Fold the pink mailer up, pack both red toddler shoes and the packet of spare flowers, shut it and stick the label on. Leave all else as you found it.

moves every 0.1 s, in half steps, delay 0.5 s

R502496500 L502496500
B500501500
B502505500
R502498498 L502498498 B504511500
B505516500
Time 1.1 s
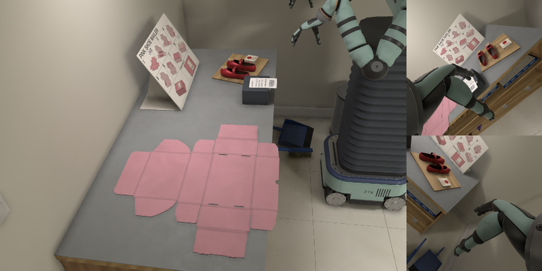C540 R604681701500600500402500518081t513490603i518589604m503590605e671682736 L589680602500600500598500482081t513510603i518411604m503410605e641683549

B507521500
B509527500
B510532499
B511536499
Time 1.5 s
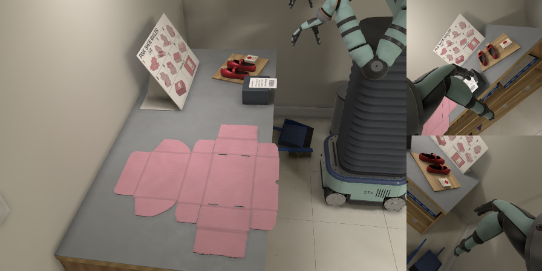C540 R604681700500600500402500518081t513490603i518589604m503590605e670682735 L589679601500600500598500482081t513510603i518411604m503410605e641683548

B513540500
B515544500
B516548499
B517552499
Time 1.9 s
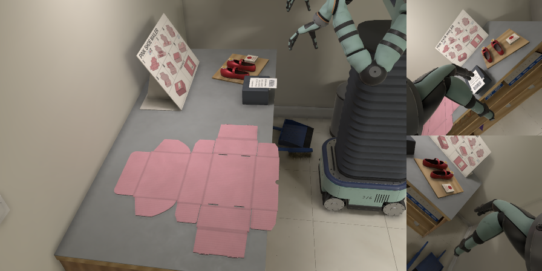C540 R597681688500600500402500518081t513490603i518589604m503590605e664682723 L582680589500600500598500482081t513510603i518411604m503410605e634683536

B518556499
B519559499
B520561500
B520564500
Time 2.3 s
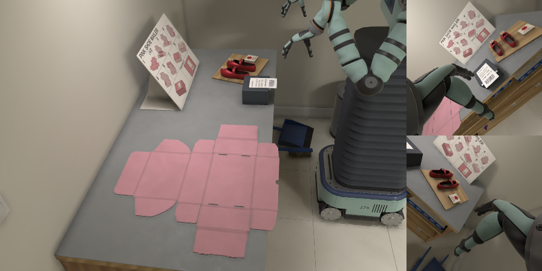C540 R589681673500600500402500518081t513490603i518589604m503590605e657682710 L574680574500600500598500482081t513510603i518411604m503410605e627683523

B521566499
B522567499
B522567499
B522568499
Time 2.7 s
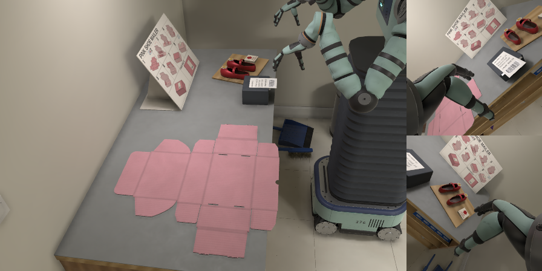C540 R575681646500600500402500518081t513490603i518589604m503590605e641682681 L559680548500600500598500482081t513510603i518411604m503410605e611683494

B523569499
B523569499
B522568499
B521566500
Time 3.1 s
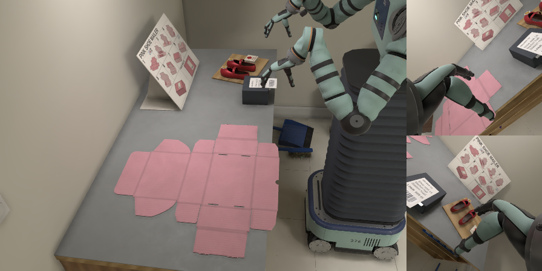C540 R562681622500600500402500519081t513490603i518589604m503590605e630682660 L546680524500600500598500482081t513510603i518411604m503410605e600683474

B521565500
B521564499
B520561499
B519558499
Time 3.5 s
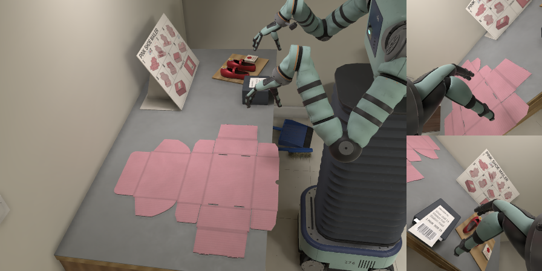C540 R546681594500600500402500519081t513490603i518589604m503590605e615682632 L530680496500600500598500481081t513510603i518411604m503410605e584683446

B518556499
B517553500
B516548500
B514544499
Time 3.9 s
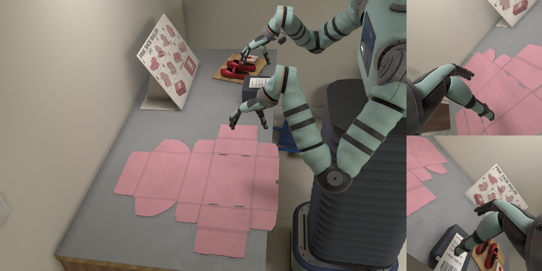C540 R532681567500600500402500519081t513490603i518589604m503590605e601682605 L516680469500600500598500481081t513510603i518411604m503410605e569683419

B513541499
B512537500
B510531500
B508526499
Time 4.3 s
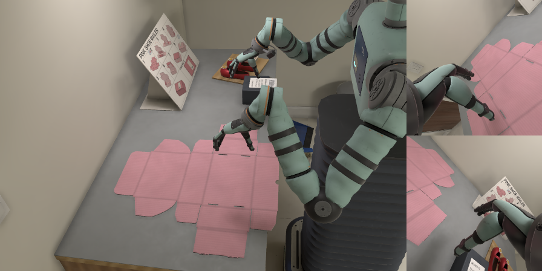C540 R518681542500600500402500519081t513490603i518589604m503590605e585682577 L502680444500600500598500481081t513510603i518411604m503410605e553683391

B507521499
B506516500
B504511500
B502506500
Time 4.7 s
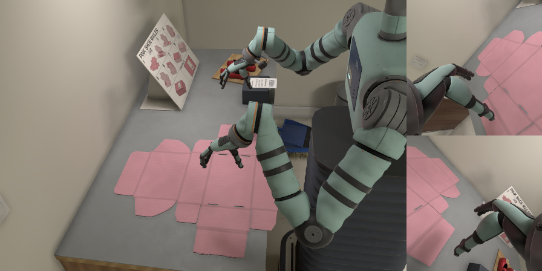C540 R510681529500600500402500519081t513490603i518589604m503590605e579682565 L494680430500600500598500481081t513510603i518411604m503410605e546683379

hold
hold
hold
hold
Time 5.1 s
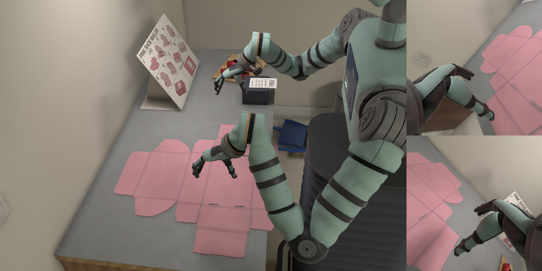C540 R506681521500600500402500519081t513490603i518589604m503590605e574682556 L489680423500600500598500481081t513510603i518411604m503410605e541683370

hold
hold
Lm500501500
Li499500500m500513500
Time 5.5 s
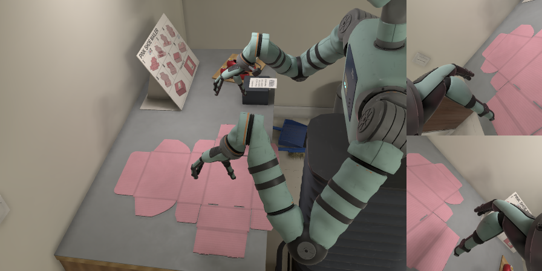C540 R506681521500600500402500519081t513490603i518589604m503590605e573682555 L489680422500600500598500481081t513510603i518411604m503410605e540683368

Li497500500m500540488
Li496500500m501547471
Li496500500m502538460
Lm502518467
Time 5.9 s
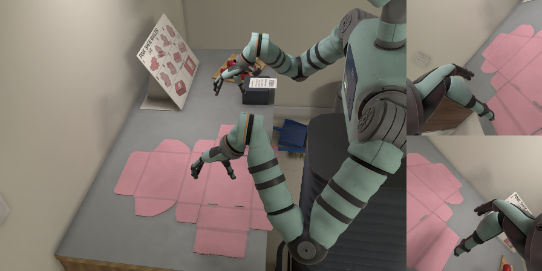C540 R506681521500600500402500519081t513490603i518589604m503590605e573682555 L489680422500600500598500481081t513510603i518411604m503410605e540683368

hold
Lm500501494
hold
Rm500499500
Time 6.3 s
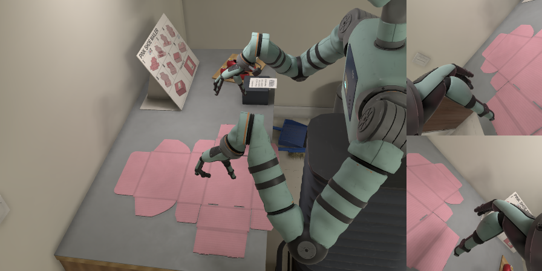C540 R506681521500600500402500519081t513490603i518589604m503590605e573682555 L489680422500600500598500481066t513510603i515411604m504453588e540683368

Ri498500500m500487500
Ri497500500m500460488
Ri496500500m501453471
Rm502462460
Ri498500500m502482467
